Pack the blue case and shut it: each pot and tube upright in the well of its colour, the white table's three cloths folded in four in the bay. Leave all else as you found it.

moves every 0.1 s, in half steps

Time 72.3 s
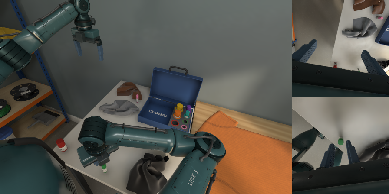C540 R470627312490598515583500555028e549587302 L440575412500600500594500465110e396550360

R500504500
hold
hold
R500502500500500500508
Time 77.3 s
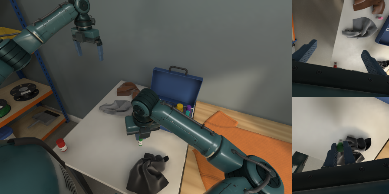C540 R507616332496599516598500521016e567581282 L440575413500600500594500465110e396550360

R574500539502522499500
R574500539500522500500
R573500538500522500500
R573500538500522500500e507490486
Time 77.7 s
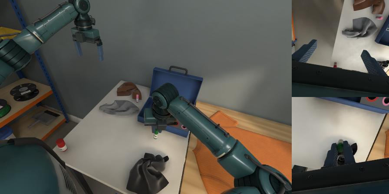C540 R523617340499599516600501505016e570580276 L440575412500600500594500465110e396550360

R574500539502522499500e505490491
R573500538502520499500e503490495
R573500538500522500500
R574500539500522500500
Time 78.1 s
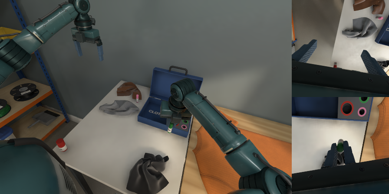C540 R539617349501599516599501488016e571578275 L440575412500600500594500465110e396550360

R573500541502522499500
R570500543502522499500
R567500549502522499500
R562500553499520498500
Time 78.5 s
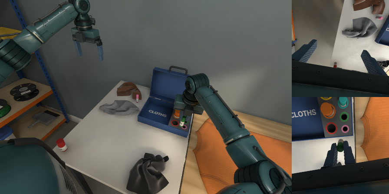C540 R554617359504599516596500472016e569578278 L440575412500600500594500465110e396550360

R553500560499516498500
R544502565502512499500
R532514557502510499500
R522526542502508499500
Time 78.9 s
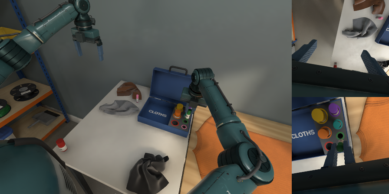C540 R563619371506599515593500464016e564577288 L440575413500600500594500465110e396550360

R511530522
R502524509
R498512501
hold
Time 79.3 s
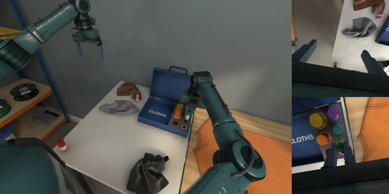C540 R564623373507599516593500463016e562579290 L440575412500600500594500465110e396550360

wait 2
R500502500
R499506498
R496510498
R496512498
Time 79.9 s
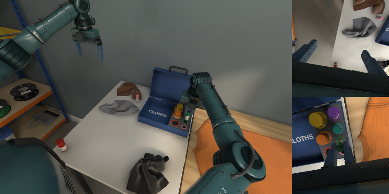C540 R563624372506599516593500463016e562579290 L440575412500600500594500465110e396550360

R499512498
R500512500
R500512500
R500512500
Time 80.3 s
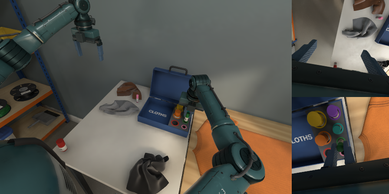C540 R563626372506599516593500463016e562580290 L440575412500600500594500465110e396550360

R500512500
R500512500
R500512500
R500510500
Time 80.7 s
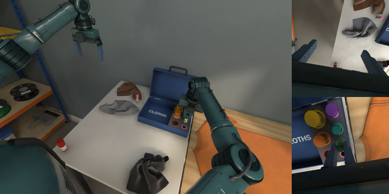C540 R563629372506599516593500463016e562582289 L440575412500600500594500465110e396550360

R500510500e502496499
R500512500
R500510500
R499512498
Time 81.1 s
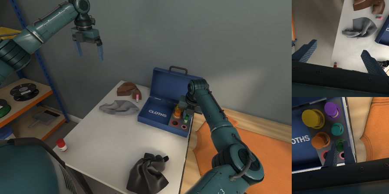C540 R563631372506599516593500463016e562582289 L440575412500600500594500465110e396550360

R500512500
R500512500
R500510500
R500510500
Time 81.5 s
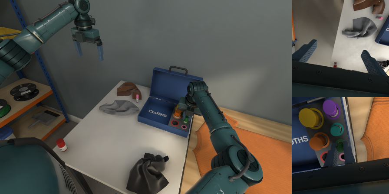C540 R563633372506599516593500463016e562583289 L440575412500600500594500465110e396550360

R500500500
hold
hold
hold
hold
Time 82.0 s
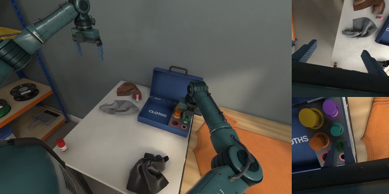C540 R563633372506599516593500463016e562583289 L440575412500600500594500465110e396550360

hold
R500500500500500500515
R500500500500500500509
hold
hold
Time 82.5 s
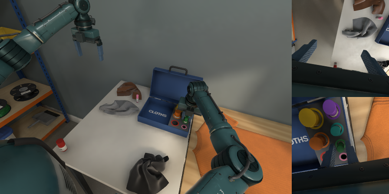C540 R563633372506599516593500463025e562583289 L440575412500600500594500465110e396550360

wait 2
R500490500
R500478500
R500458500
R493446498502498499500
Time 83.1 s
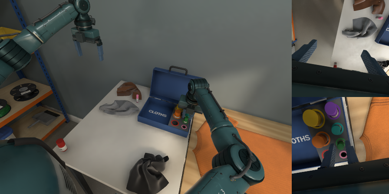C540 R563629372506599516593500463025e562581289 L440575412500600500594500465110e396550360

R471448487503492500500
R447458477503486500500
R430478469503480500500
R422494469503478500500
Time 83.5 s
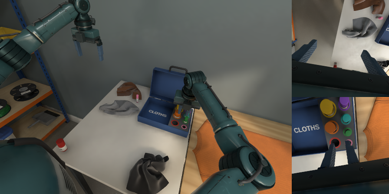C540 R553620368505598519596500472025e565579286 L440575412500600500594500465110e396550360

R418500467503478500500
R418500467503478500500e508500485
R418500467503478500500e505502491
R419500466503478500500e502506496
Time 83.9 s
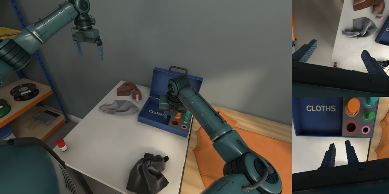C540 R535620361502598522599500488025e566580283 L440575412500600500594500465110e396550360

R419500466504478502500
R418500467504478502500
R418500467503478500500
R418500467503478500500
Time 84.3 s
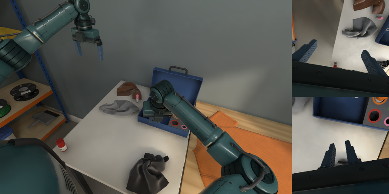C540 R518620354498597525600501505025e566582284 L440575412500600500594500465110e396550360

R418500467503476500500
R416500468503476500500
R416500471506478501500
R416500474506478501500
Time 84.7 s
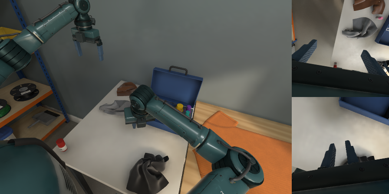C540 R500620347494596527598500522025e562584289 L440575412500600500594500465110e397550360

R414500475503478500500
R412500479501478502500e463500544
R412500482503480503500
R412500482504480502500
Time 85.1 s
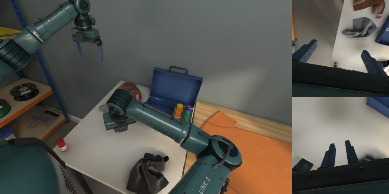C540 R481620342489595528593500537025e554584298 L440575412500600500594500465110e396550360

R412500485504480502500
R410500489503480503500
R411500490501480502500
R410500492501480502500
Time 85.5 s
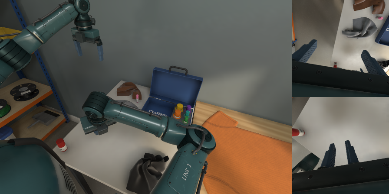C540 R462620339484595528586500550025e541585308 L440575412500600500594500465110e396550360

R410500492503482503500
R413500492503482503500
R413500492504480502500
R410500492504480502500
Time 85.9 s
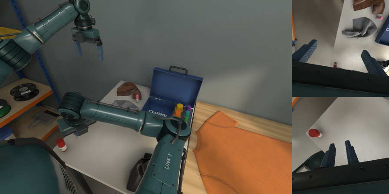C540 R442620338479594527578500562025e526585316 L440575412500600500594500465110e396550360

R410500492503480503500
R413500492503480503500
R424506493503484503500e438494513
R437512493503486503500
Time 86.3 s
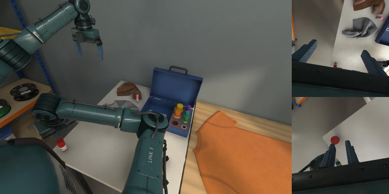C540 R424620336474593526569500572025e511585320 L440575412500600500594500465110e396550360

R463516497501492502500
R487518497
R500512500
R500504500
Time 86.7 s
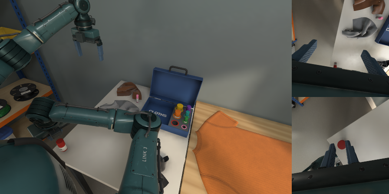C540 R419624336472593525567500575025e508586320 L440575412500600500594500465110e396550360

hold
hold
R500502500500500500522
R500506500
R501514502
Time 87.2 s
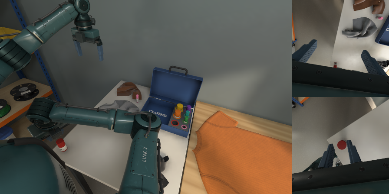C540 R419624336472593525566500575036e508586320 L440575412500600500594500465110e396550360

R501520502
R500526500
R498528501
R500528503
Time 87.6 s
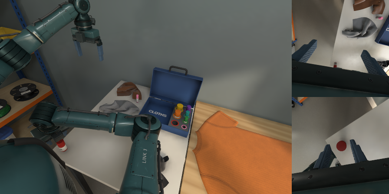C540 R419629336472593525566500575047e508589319 L440575412500600500594500465110e396550360

R500528500
R500526500
R500522500
R500516500
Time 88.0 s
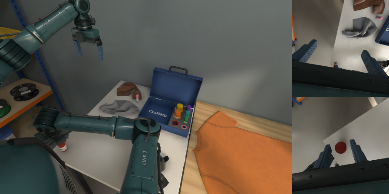C540 R419635336472593525567500575047e508592318 L440575412500600500594500465110e396550360

R500508500
R500504500
hold
hold
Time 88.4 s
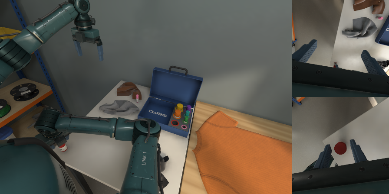C540 R419636336472593525567500575047e508592318 L440575412500600500594500465110e396550360

hold
R500500500500500500496
hold
R500500500500500500496
